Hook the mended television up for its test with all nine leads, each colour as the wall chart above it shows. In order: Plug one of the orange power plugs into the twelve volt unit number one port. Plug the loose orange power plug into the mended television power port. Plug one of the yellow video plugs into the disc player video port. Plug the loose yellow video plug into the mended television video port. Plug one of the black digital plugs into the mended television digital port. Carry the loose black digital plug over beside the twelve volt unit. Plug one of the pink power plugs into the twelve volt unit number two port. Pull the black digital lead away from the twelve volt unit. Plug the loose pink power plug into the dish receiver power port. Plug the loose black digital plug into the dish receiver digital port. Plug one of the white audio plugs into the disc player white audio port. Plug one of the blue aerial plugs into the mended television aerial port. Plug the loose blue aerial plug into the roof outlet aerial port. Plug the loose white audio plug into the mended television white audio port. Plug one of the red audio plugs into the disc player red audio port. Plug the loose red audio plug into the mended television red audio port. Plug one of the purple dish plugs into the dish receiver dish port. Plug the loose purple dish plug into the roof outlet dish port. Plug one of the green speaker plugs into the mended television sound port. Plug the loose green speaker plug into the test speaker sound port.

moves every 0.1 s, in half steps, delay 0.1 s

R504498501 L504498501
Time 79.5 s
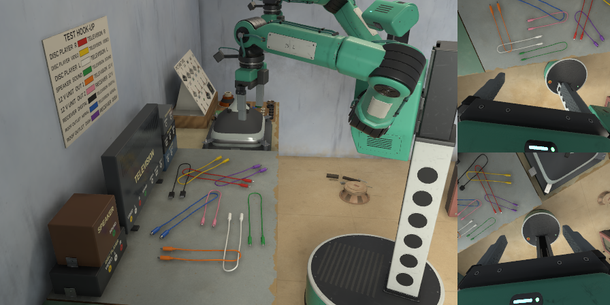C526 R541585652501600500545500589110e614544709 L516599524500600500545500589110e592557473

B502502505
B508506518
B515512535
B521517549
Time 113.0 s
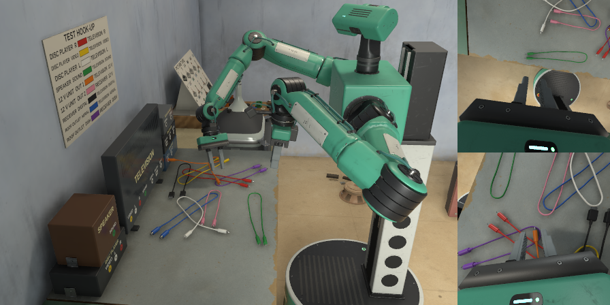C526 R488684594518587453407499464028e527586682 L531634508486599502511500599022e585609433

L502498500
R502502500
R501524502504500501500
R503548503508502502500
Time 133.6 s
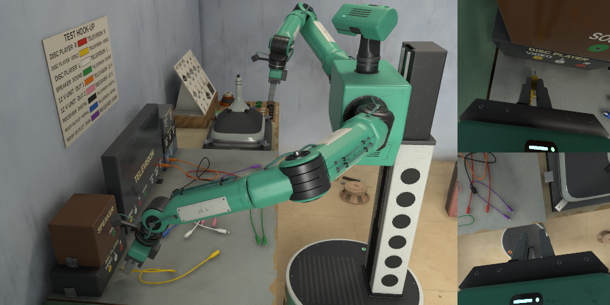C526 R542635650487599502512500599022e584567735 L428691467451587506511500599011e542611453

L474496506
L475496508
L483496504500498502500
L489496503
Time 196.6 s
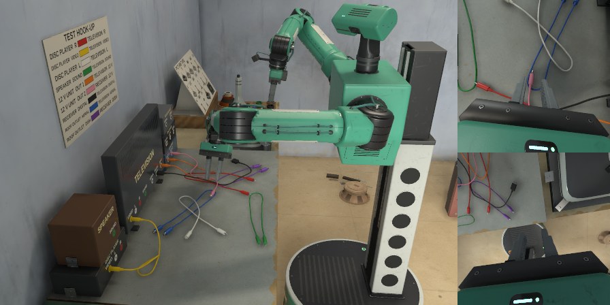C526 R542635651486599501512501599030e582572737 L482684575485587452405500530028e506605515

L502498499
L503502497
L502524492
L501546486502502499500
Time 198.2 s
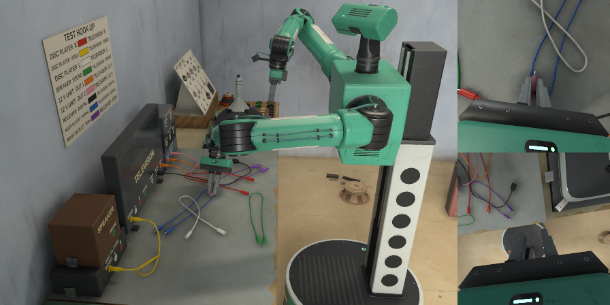C526 R542635651486599501512501599030e582572737 L482697573485587454405500531010e506614514

hold
L502474500500502498500e500484498
L499446506500508498500e501462502
L493420519500518502500
L490410533498528501500
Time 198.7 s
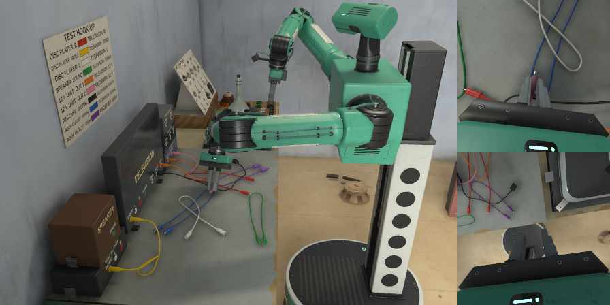C526 R542635651486599501512501599030e582572737 L482692573484588455406501534010e506609513

L483408543498534501500
L482420549498536501500
L480426555498536501500e504454534
L479432561500538502500
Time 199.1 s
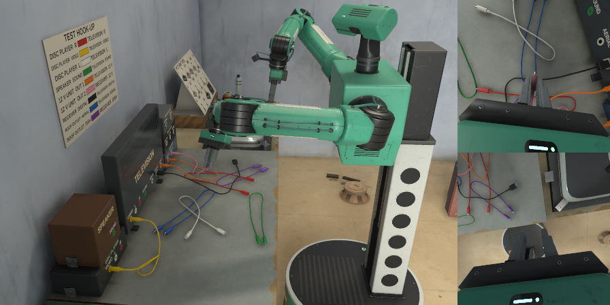C526 R542635651486599501512501599030e582572737 L478673582473587459417500556010e507599517

L477440568500538502500
L473450576500536502500
L470460581499538504500
L468472581499538504500e503490556
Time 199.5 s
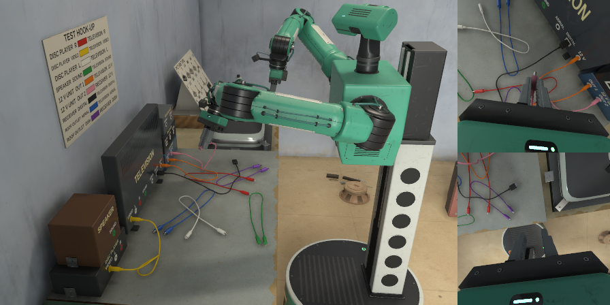C526 R542635651486599501512501599030e582572737 L473660598461586467436501577010e508592527

L467480583499538504500e503496556
L465488584500538502500e502504558
L463500584501538502500
L461510583501538504500
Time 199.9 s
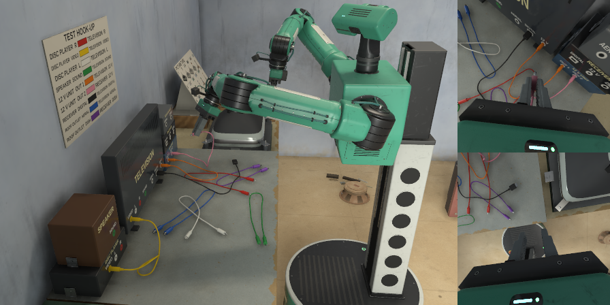C526 R542635651486599501512501599030e582572737 L465655617452585478460501592010e508590539

L460524579501536504500
L459536572501536504500
L460552562501538502500e499546537
L462558552501536502500e501544531
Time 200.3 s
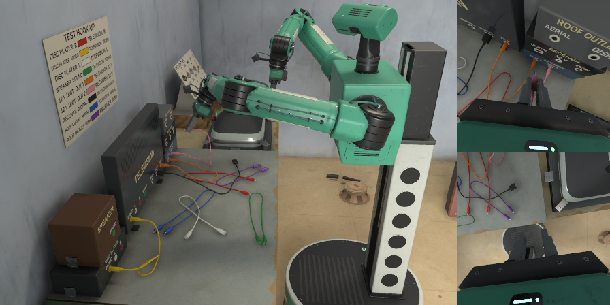C526 R542635651486599501512501599030e582572737 L455660634446584492487501599010e508597550

L469552536501530502500
L479540519501522502500
L490522506
hold
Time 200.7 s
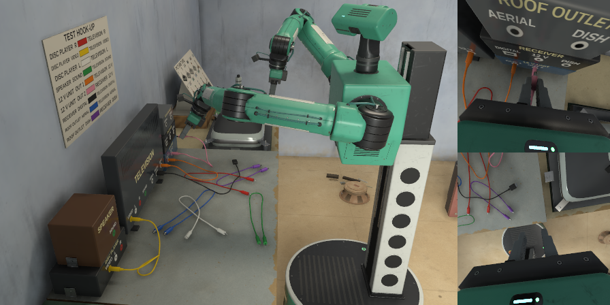C526 R542635651486599501512501599030e582572737 L448672643445583505510501599010e508605555

hold
hold
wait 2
L501498496
L501498496
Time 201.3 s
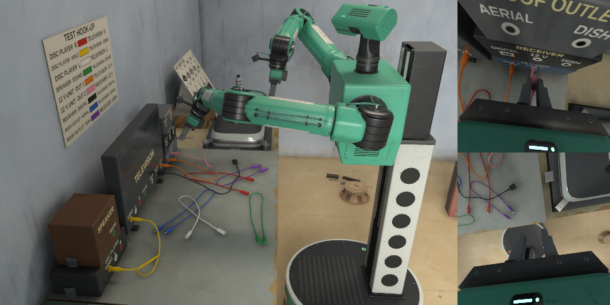C526 R542635651486599501512501599030e582572737 L448673644445583506511501599010e508606555

hold
hold
L488496499
L475496502501500502500
L479496503
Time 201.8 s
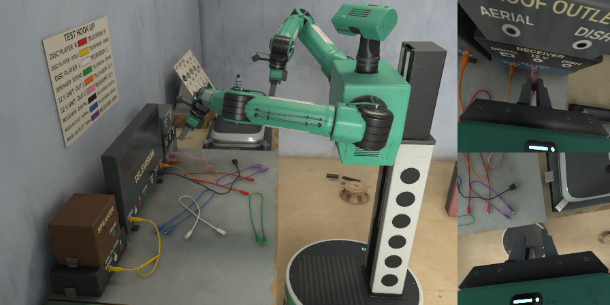C526 R542635651486599501512501599030e582572737 L446673643445583506511501599010e508607555

L485498501
L490498500
L490498500
L490496500
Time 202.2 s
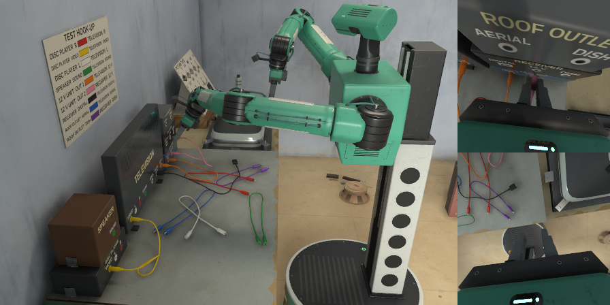C526 R542635651486599501512501599030e582572737 L442673644444583506511500599010e508608557

L490496498
L492496498
hold
hold
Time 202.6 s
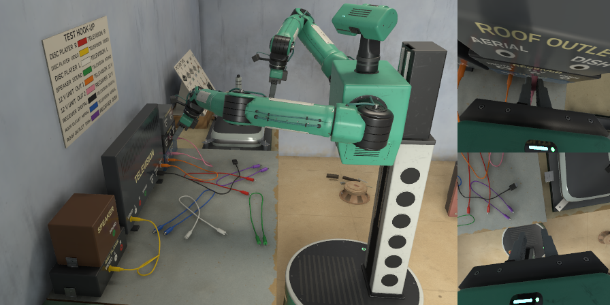C526 R543635651486599501512501599030e582572737 L441673644444583506511500599010e509609558

L490496498
L484498498
L480498499
L477498501
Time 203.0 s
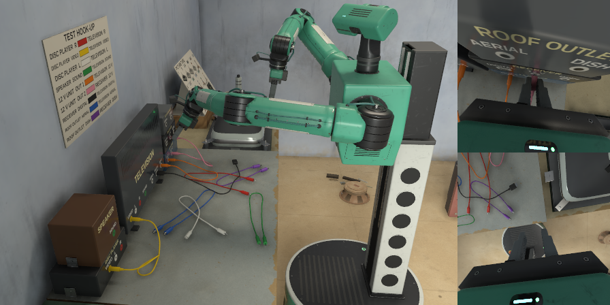C526 R543635651486599501512501599030e582572737 L440672644445583506511500599010e509609558

hold
hold
L488500497
L495500497
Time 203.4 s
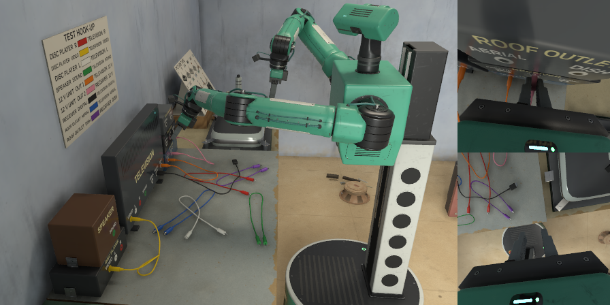C526 R543635651486599501512501599030e582572737 L439672645445584505511501599010e509610560

L501500496
L505500497
hold
hold
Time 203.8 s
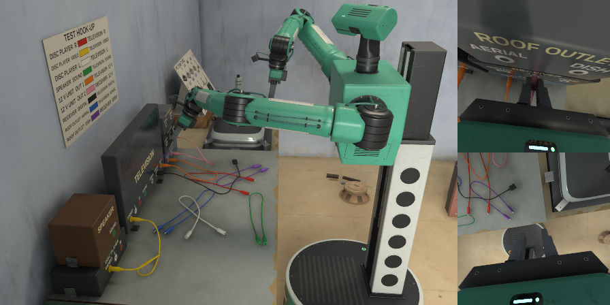C526 R542635651486599500512501599030e582572737 L439672645444582506511500599010e509609558

L505500497500500500512
Le501500504
hold
hold
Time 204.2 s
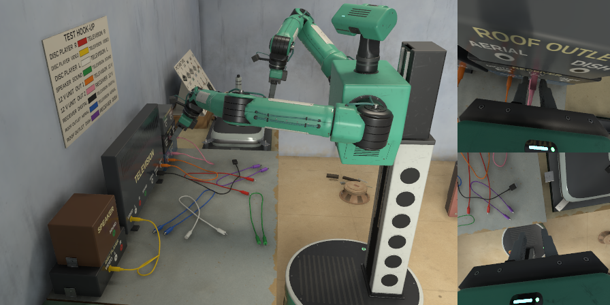C526 R542635651486599501512501599030e582572737 L439673644444582506511500599022e508609558

L505494497
L517478490
L534460480
L549454452499500496500e492458442
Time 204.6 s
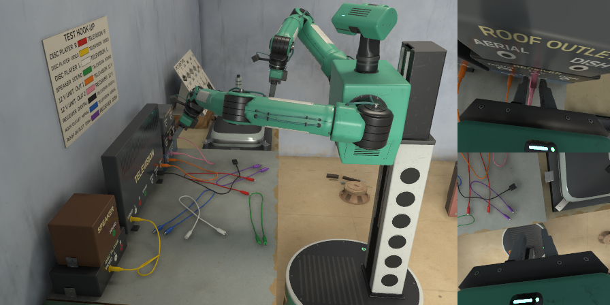C526 R542635651486599500512501599030e582572737 L441671644444582506511500599022e508607556

L559458428500500492500e491452420
L562462414500500492500
L563466411499500489500
L561470410499500489500
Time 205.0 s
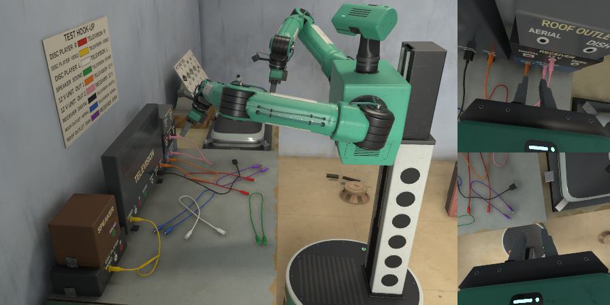C526 R542635651486599501512501599030e582572737 L453662631447584506511500599022e507597539

L559472410499500489500e508472409
L560474408499500489500e514470411
L558474405499500489500
L558476405499498489500
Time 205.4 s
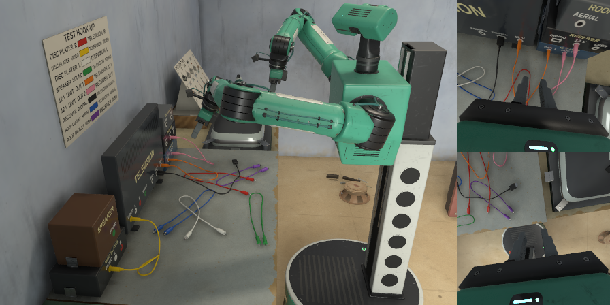C526 R542635651486599500512501599030e582572737 L466656611453588506512500599022e509591518

L558476405499498489500
L558476405496500491500
R499502498502502500500 L558476405496500491500e537486410
R485518492501510502500 L560478406499500489500e543488410
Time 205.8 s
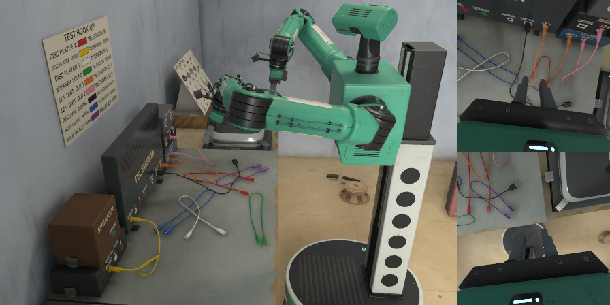C526 R542635651486599500512501599030e582572737 L479651591459591505511500599022e514588498

R470536487501518506500 L558478405499500489500e547496409
R455552481503534511500 L557480403499500489500e553500410
R446564476505550514503 L556480405499500489500
R443568473506556516500 L556480405499500489500
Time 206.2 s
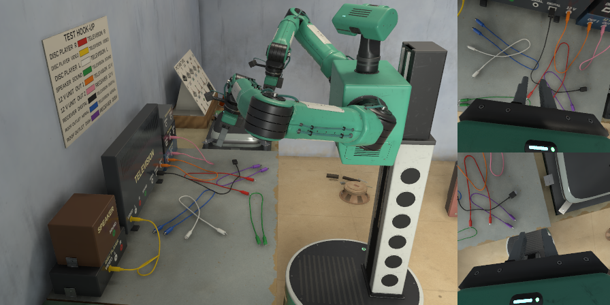C526 R538641649483599503522501597030e574571732 L490647573464593504511500599022e525586477

R442570475508558516503 L556480405499500489500
R444570476509558515500e407498411 L558480405498498491500
R444570476511558513500e408506407 L558480405498498491500
R446572478511558513500e409524399 L558478405497500489500
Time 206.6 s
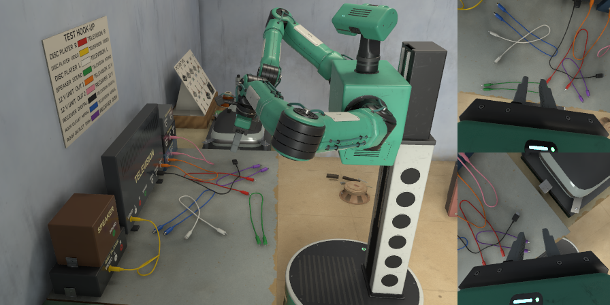C526 R523659643477595520565500576034e554569715 L504642550472596504511500599022e541589458

R446572478514556512500e417534403 L558480405497500489500
R449572479514556510500e425544405 L558480407499500489500
R455572481513554507500e433552411 L556478407499500489500
R466558486511542505500 L558478407498500491500
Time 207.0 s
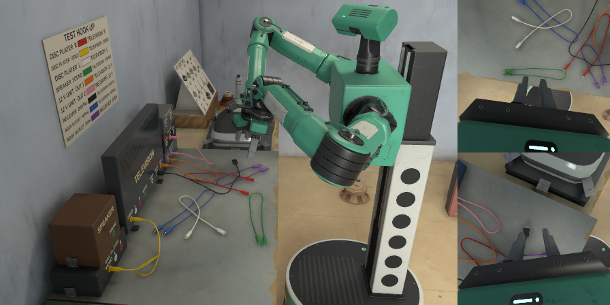C526 R511675638483590540591499541034e536576694 L517638530479598503511500599022e561597443

R479540493509528504500 L557480411498500491500
R492520498503514503500 L546484429498500491500
L533486450498500493500
R501500502500500500500 L518490476
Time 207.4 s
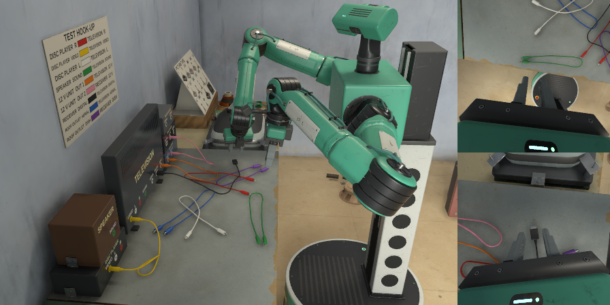C526 R506685635491587549598500518034e528583683 L528634511484599502511499599022e581608434

R501498502500500500500
hold
hold
hold
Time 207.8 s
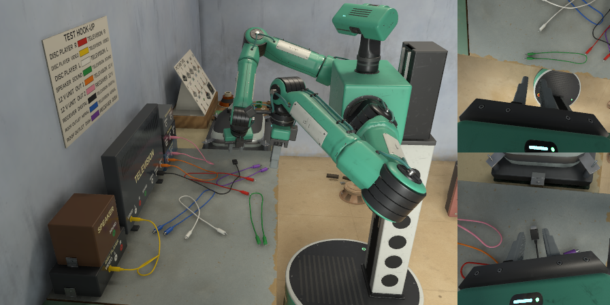C526 R506685636491587549598500518034e528583683 L530634508486599502511500599022e584610433

hold
L503498503
R501498502 L503498505
hold
R501500502
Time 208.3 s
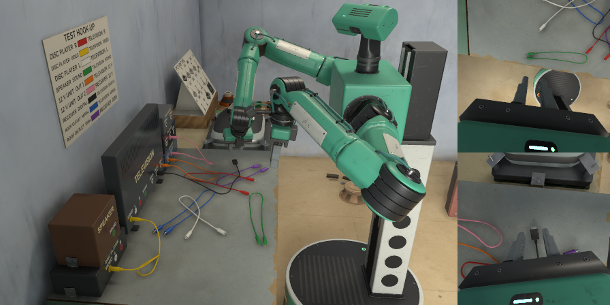C526 R505685636491587549598500518034e528583683 L530634508486599502511500599022e584609433

L503498503
hold
R501506502
R499528504
